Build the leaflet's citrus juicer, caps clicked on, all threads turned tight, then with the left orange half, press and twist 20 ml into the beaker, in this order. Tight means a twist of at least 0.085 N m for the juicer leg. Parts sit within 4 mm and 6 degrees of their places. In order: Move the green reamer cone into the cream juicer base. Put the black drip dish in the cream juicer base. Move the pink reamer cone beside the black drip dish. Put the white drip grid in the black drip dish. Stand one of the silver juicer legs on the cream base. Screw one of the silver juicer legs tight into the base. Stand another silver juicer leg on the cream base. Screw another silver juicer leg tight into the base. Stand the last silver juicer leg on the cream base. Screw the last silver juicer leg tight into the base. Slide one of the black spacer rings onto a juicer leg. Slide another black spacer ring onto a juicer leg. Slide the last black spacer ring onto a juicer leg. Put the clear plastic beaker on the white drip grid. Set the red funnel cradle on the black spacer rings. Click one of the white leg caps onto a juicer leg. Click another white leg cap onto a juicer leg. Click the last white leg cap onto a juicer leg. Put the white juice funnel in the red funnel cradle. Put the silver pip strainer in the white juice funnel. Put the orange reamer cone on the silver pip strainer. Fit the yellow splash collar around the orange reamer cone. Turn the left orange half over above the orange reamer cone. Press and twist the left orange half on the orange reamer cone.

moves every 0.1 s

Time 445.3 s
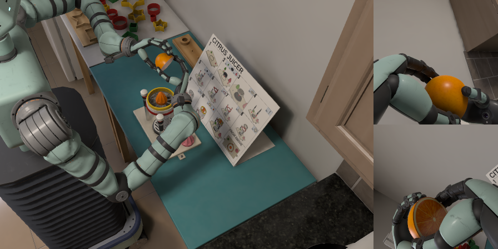C553 R479705459428461557562500578056t512506604i517573605m503575605e442754375 L476704461573537442444580481057t513496605i518426606m504427606e396703546

Lt501493500i500502500m500499499
Lt501485499i500506500m500501499
Lt501486500m500503500
Lt501484499i500511500m500507500
Lt501484499i499512500
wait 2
Rt501507500i500495500m500498500 Lt500484498i500510499
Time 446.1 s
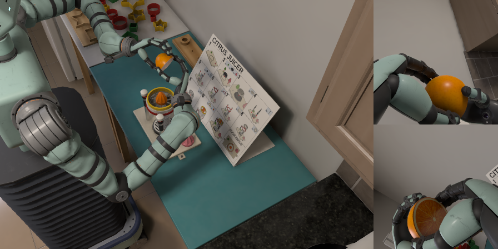C553 R479705459428461557562500578056t513506604i518573605m503575605e442754375 L476704461573537442444580481054t513494605i517427606m503427605e396703546

Rt499500500i501500500m500499500
Rt500499500i500501500m500501500
Rt500499500i500502500m500502500
Rt500499500i499502500m500502500
Rt500498500i500502500m500503500
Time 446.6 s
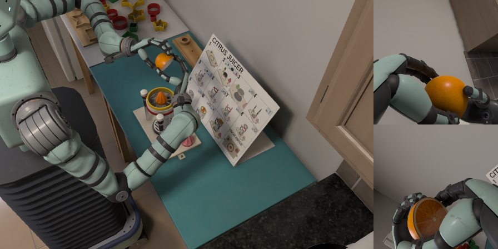C553 R479705459428461557562500578061t512503604i518576605m503577605e442754375 L476704461573537442443580481054t512494604i518427605m503427605e396703546

Rt500491500i500508500m500508500
Rt500489499m500509500
Rt500492500i500506500m500506500
Ri500503500
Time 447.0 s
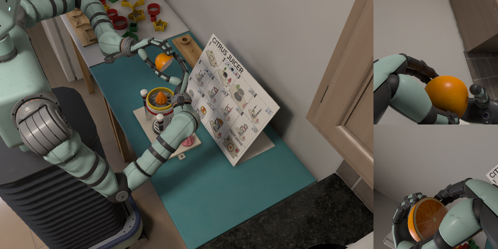C553 R479705459428461557562500578079t512493604i518584605m503586605e442754375 L476704461573537442443580481054t512494604i518428605m503427605e396703546

hold
hold
R503501496
R511505490
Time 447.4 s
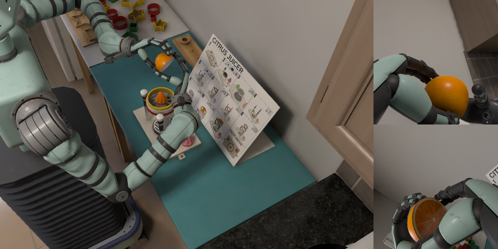C553 R480706458428461557562500578081t512492604i518586605m503586605e442754375 L476704461573537442443580481054t512494604i518428605m503427605e396703546

R520510482499500499500
R528513475499499496500e514491494
R529512474498498491500 L499500500502501502500t502483499m500505499
R523508478497496487500 L498503500506502505500
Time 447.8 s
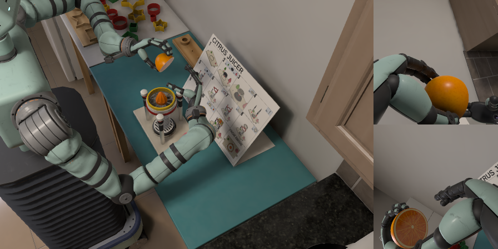C553 R491712449425467557561497579081t512492604i518586605m503586605e448750372 L476704461572539442442580482054t512494604i518428605m503427605e396702546

R516503482496495484500 L497505500509503509500e504469505
R512500484496495483500 L497505500512503511500
R510499485496495483500 L497506500513503512500
R509499486496495483500 L497507500513503513500
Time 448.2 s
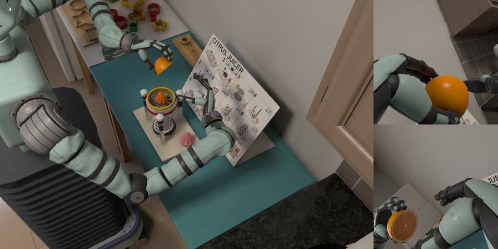C553 R497714441415489552553488584081t512492604i518586605m503586605e458742369 L475709461562558447430572497054t513493605i518427605m503427605e398688548

R509500486496495483500 L498507501513503513500
R509500487496495483500 L498507500513503512500e507454491
R508501488496495483500 L498508500513503512500e508454488
R507502488496495482500 L497508500513503513500
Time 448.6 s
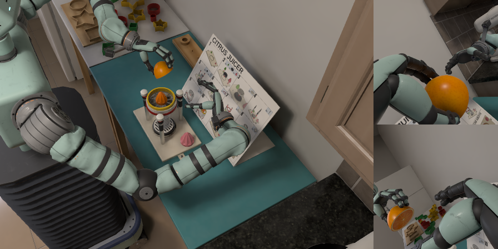C553 R502716435412515545542481589081t512492604i518586605m503586605e466733367 L475714461547578458419557514054t513493605i518427605m503427605e400670544

R507502489496496482500 L497509500513503513500
R507501489495496483500 L498509499513503513500
R506503490495495483500 L498510500513503513500
R506504490496495483500 L497510500513503512500
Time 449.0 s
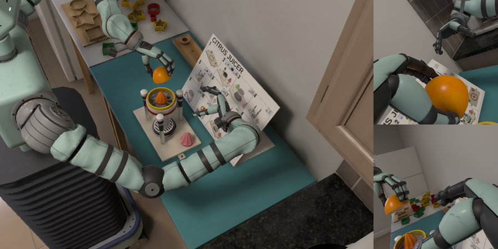C553 R506718429416540537530477593081t512492604i518586605m503586605e471726366 L474719462529592472411536527054t513493605i518427605m503427605e404653534

R506504490496495483500 L497510499513503512500
R505505491496495483500 L498511499513503513500
R505506491496495482500 L498514500513503512500e510464442
R505507491496495482500 L498518500513503512500e511473437
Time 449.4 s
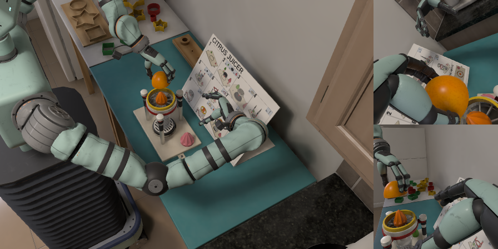C553 R509722425427562528517476596081t512492604i518586605m503586605e473722366 L473726462510599490408513536054t513493605i518427605m503427605e408637515

R504507492496495483500 L498521500510502509500e512489450
R504507493495495483500 L499522500506501505500e513506476
R504508494495495483500 L498517501t500484499i499510500e510511494
R503509495496495483500 L498507502
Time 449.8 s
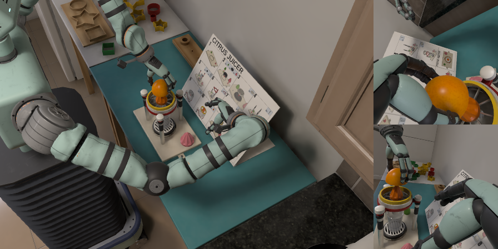C553 R513727421444581519503480598081t512492604i518586605m503586605e474720366 L473735462500600500408500539054t513493605i518427605m503427605e413637503

R503509495496495483500 L497501501
R503510493496495483500e497507504
R502511493496495483500e496508503 L498498499
R502512494496495483500e495507499
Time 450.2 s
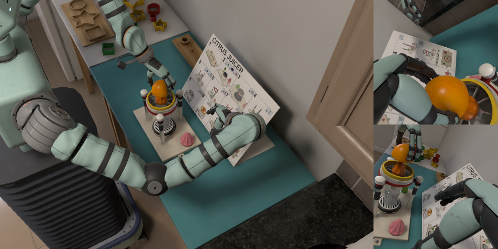C553 R515733418465593510492486599081t512492604i518586605m503586605e473723366 L472736462500600500408500539054t513493605i517427606m503427605e413637503

R502512494496495483500e494508498
R502512495496495483500
R502512495496495483500
R502511495496496485500
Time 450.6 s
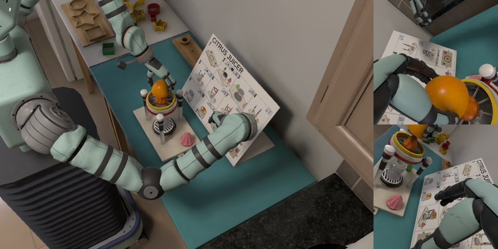C553 R518739415490599503482496598081t512492604i518586605m503586605e469728366 L473736462500600500408500539054t513493605i517427606m503427605e413637503

R501508497497497489500
R499503499
hold
R499498500
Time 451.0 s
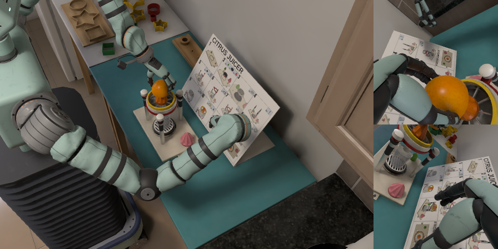C553 R519742414500600500479500598081t512492604i518586605m503586605e468731366 L473736462500600500408500539054t513493605i517427606m503427605e413637503

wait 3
L498498501
hold
L498498501
hold
Lt499484498m501506499
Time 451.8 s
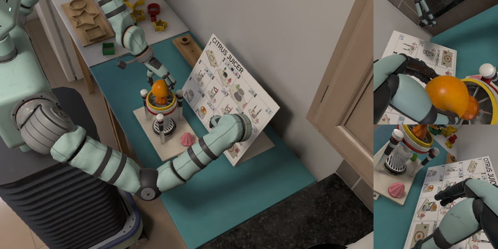C553 R519742414499600500479500598081t512492604i518586605m503586605e468731366 L472736462500600500408500539054t513493605i517427606m503427605e413637503

L498499501t499480498i500512499m501507499
L497503501t501470494i500520498m501511498
L496506501t502468493i499521497
L497506501t503466492i499522497m500513498
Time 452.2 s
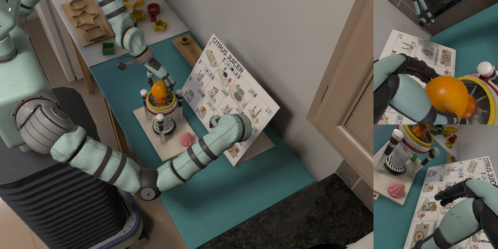C553 R519742413499600500479500598081t512492604i518586605m503586605e468731366 L472738462500600500408500539052t511492605i518428606m504427605e414639505

L498506501t504467492i499523496m500514498
L499505501
L498506500
L498508500
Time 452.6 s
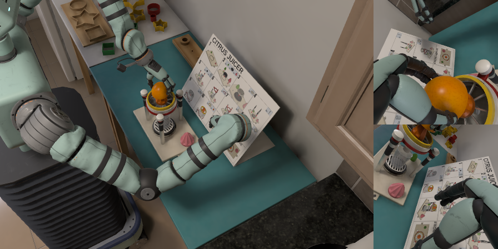C553 R519742413500600500479500598081t512492604i518586605m503586605e468731366 L472740462501600500408501539051t511492604i518429605m503428605e415641506

L498510501
L498511501
L498512501
L498512501
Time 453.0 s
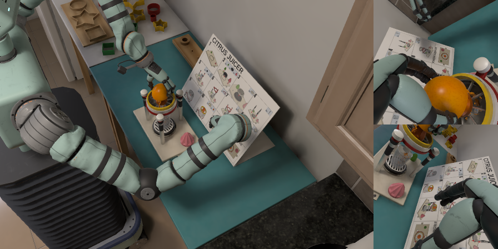C553 R519742413499600500479500598081t512492604i518586605m503586605e468731367 L472742463501600500408501539051t511492604i518429605m503428605e416644507

L498512501
L498512501t505466492i499521497
L498511501
hold
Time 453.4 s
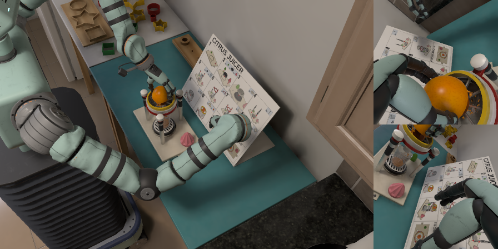C553 R519742413499600500479500598081t512492604i518586605m503586605e468731367 L472745463501600500408501539051t511492604i518429605m503428605e417647509

hold
hold
hold
hold
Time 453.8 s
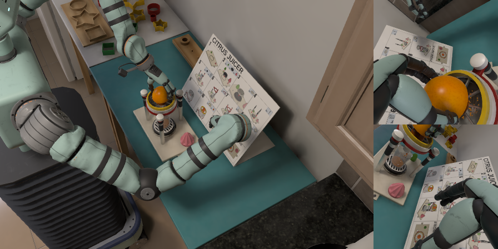C553 R519742413499600500479500598081t512492604i518586605m503586605e468731367 L472745463501600500408501539051t512492604i518429605m503428605e417647509

hold
hold
hold
hold
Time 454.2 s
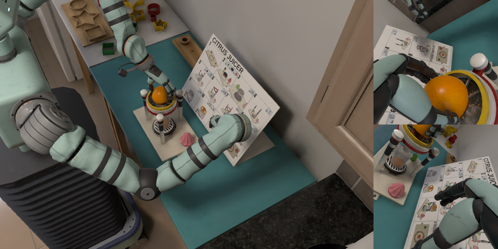C553 R519742413499600500479500598081t512492604i518586605m503586605e468731367 L472745463501600500408501539051t512492604i517429605m503428605e417647509

hold
hold
hold
hold
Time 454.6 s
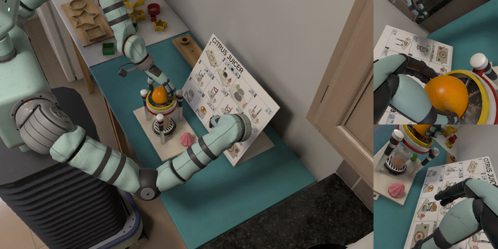C553 R519742413499600500479500598081t512492604i518586605m503586605e468731367 L472745463501600500408501539051t512492604i517429605m503428605e417647509

hold
hold
hold
hold
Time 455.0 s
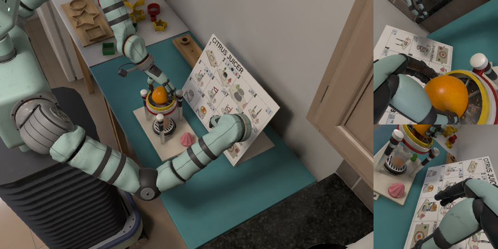C553 R519742413499600500479500598081t512492604i518586605m503586605e468731367 L472745463501600500408501539051t512492604i517429605m503428605e417647509

hold
hold
L497505500500517501500
L497505500500535501500
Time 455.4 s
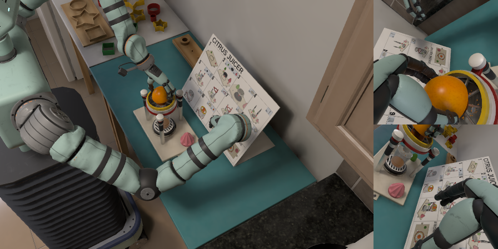C553 R519742413499600500479500598081t512492604i518586605m503586605e468731367 L472745462501600500412500548051t513492604i517429605m503428605e417647509

L498505500500547500500
L498505501500554500500e509515495
L498505501501557501500e513523493
L498505502501556501500e516529489
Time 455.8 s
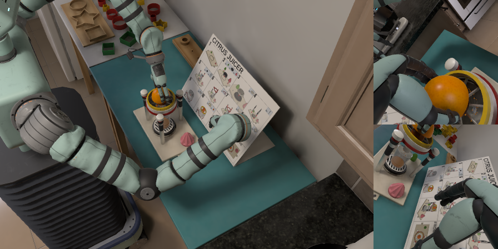C553 R519742414500600500479500598081t512492604i518586605m503586605e468731367 L472745462501600500470500595051t514493604i517429605m503429605e420651507

L498505503500550501500e515531488
L498505502500538501500e512531494
L498505502500509501500
L498505502500479500500
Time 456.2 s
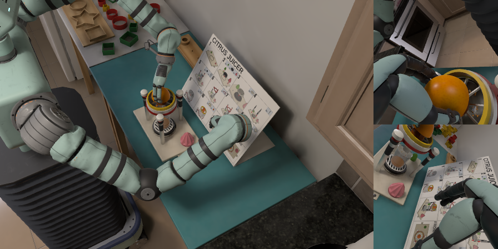C553 R519742413499600500479500598081t512492604i518586605m503586605e468731367 L472745463500600500518500598051t514492604i517429605m503429605e423659505

L497505501500461500500
L497505501500452501500
L498505500500449501500
L499505500500448500500
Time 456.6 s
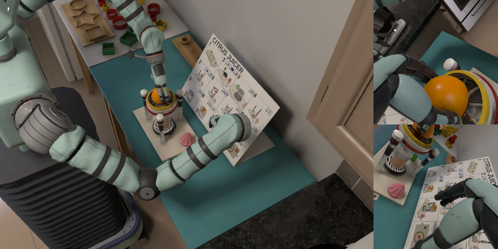C553 R518742414499600500479500598081t512492604i518586605m503586605e468731367 L472745462500600500454500589051t512492604i518429605m503429605e418650509

L498505501500448500500
L498505501500448500500
L498505501500448500500
L497505501500450501500t505466492m500512498
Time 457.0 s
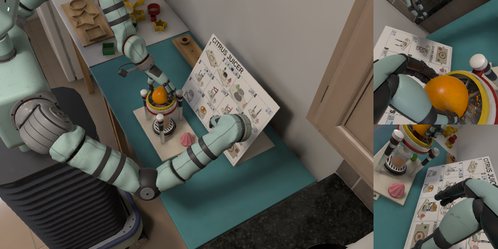C553 R519742413499600500479500598081t512492604i518586605m503586605e468731367 L472745462501600500405501530051t512492604i518429605m503429605e417645505

L497505500500455501500
L497505500501466500500e506499463
L497505500501493500500e502499485
L497505500500521500500e500505516
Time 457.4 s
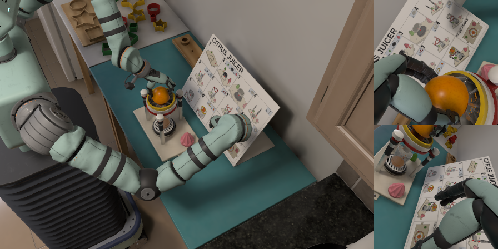C553 R519742413499600500479500598081t512492604i518586605m503586605e468731367 L472745462500600500401501488051t514492604i517429605m503429605e418643495

L497505501500540500500
L498505502500548501500
R499499501 L498505502500551501500
L498505501500552500500
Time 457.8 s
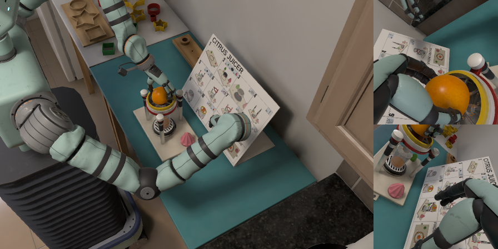C553 R518742414500600500479500598081t512492604i518586605m503586605e468731367 L472745462500600500415500552051t517493604i517429605m502430604e417646507

L498505501500552500500
L498505502500552501500
L498505503500551501500t498466492m501510499
L499504503500550501500
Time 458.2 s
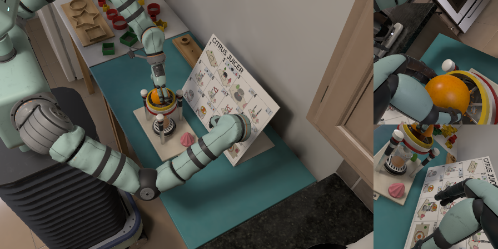C553 R519742413500600500479500598081t512492604i518586605m503586605e468731367 L472745462501600500475500597051t518493604i517429605m502430604e420652508

L499504502500545501500
L499504502500534501500
L499504501500507501500
L499505500500479500500t497466492
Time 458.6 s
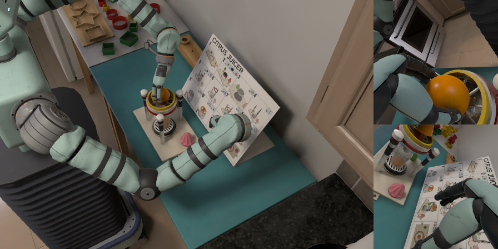C553 R519742413499600500479500598081t512492604i518586605m503586605e468731367 L472745463500600500518500598051t517492604i517429605m503429604e423659505

L498504500500461500500
L498504501500452500500
L500504500500449501500
L500504500500448501500
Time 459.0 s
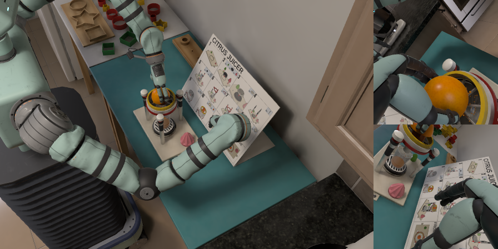C553 R518742414499600500479500598081t512492604i518586605m503586605e468731367 L471745462500600500454500589051t514492604i518429605m503429604e419650509

L500504501500448500500
L499504502500448500500
L499504502500448500500
L499504503500449500500
